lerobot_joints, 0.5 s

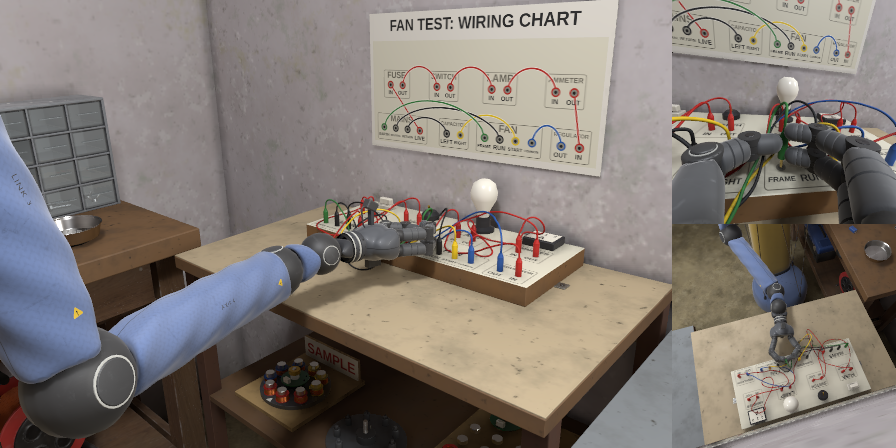R joints 6 11 -15 86 28 -9 99, 927 -342 84, 96 -28 -7, -28 -96 3, 2, tips 0 -14 159, 15 10 160, -15 12 160. Torso joints 920. Base. Camera -93 -909 496, 75 58 -32, 60 -80 -4
{"j1.pos": 6.3, "j2.pos": 11.2, "j3.pos": -14.6, "j4.pos": 85.8, "j5.pos": 28.3, "j6.pos": -9.2, "j7.pos": 99.2, "grip.pos": 1, "thumb_x.pos": 0.0, "thumb_y.pos": -13.7, "thumb_z.pos": 158.8, "index_x.pos": 15.2, "index_y.pos": 9.6, "index_z.pos": 160.2, "middle_x.pos": -15.2, "middle_y.pos": 11.8, "middle_z.pos": 160.3, "t1.pos": 920.0, "forward.pos": 0.0, "left.pos": 0.0, "turn_left.pos": 0.0}

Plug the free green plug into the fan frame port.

{"j1.pos": 6.8, "j2.pos": 11.4, "j3.pos": -15.0, "j4.pos": 84.5, "j5.pos": 28.5, "j6.pos": -8.6, "j7.pos": 99.9, "grip.pos": 0, "thumb_x.pos": 0.0, "thumb_y.pos": 3.2, "thumb_z.pos": 147.5, "index_x.pos": 15.2, "index_y.pos": -4.0, "index_z.pos": 151.7, "middle_x.pos": -15.2, "middle_y.pos": -3.2, "middle_z.pos": 151.4, "t1.pos": 920.0, "forward.pos": 0.0, "left.pos": 0.0, "turn_left.pos": 0.0}
